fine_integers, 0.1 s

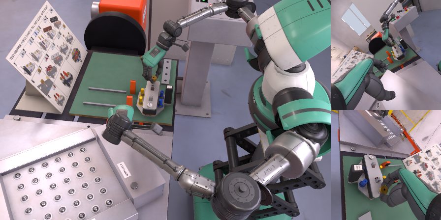R 491 -242 90, -1 0 -100, 74 67 -1, 18, tips 15 28 124, 24 61 126, 7 60 125, -10 40 60, -21 40 55. L 561 117 178, 1 -21 -98, -4 98 -21, 67, tips 15 -6 125, 24 -88 126, 6 -88 125, -10 -40 66, -21 -39 59. Base. Camera 480 752 951, -4 -68 -73, -100 -2 7
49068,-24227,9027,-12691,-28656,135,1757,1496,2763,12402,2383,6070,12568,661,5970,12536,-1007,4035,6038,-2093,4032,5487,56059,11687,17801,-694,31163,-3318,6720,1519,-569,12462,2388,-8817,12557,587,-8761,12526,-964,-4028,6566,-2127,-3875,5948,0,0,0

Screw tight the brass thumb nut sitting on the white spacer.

49148,-24270,8998,-17945,-25789,94,267,1660,3947,12116,2202,5255,12319,598,5215,12214,-980,4082,5766,-2105,4067,5389,56044,11656,17828,-695,31154,-3305,6764,1531,-576,12462,2385,-8837,12556,587,-8780,12528,-970,-4037,6541,-2094,-3868,5891,2,-3,1
